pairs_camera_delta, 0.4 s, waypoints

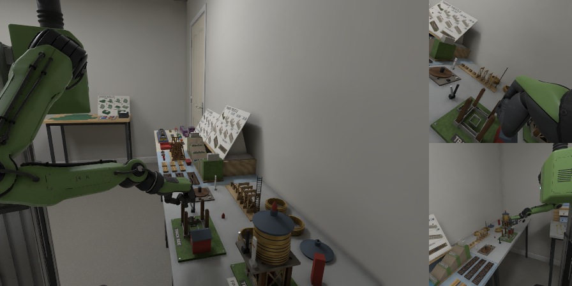R -95 202 763, 23 86 46, 86 -40 31, 0, tips 21 44 81, 17 48 125, 6 44 74, -10 40 66. Base. Camera 524, 3 -97 -26

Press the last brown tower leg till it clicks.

position x=+0 y=+16 z=+4 rotation rx=+0.0 ry=+0.7 rz=+0.2 thumb thumb_x=+1 thumb_y=+0 thumb_z=+1 index index_x=+0 index_y=+0 index_z=+0 middle middle_x=+0 middle_y=-1 middle_z=+1 ring ring_x=+0 ring_y=+0 ring_z=+0 | base forward=+0 left=+0 turn_left=+0.0
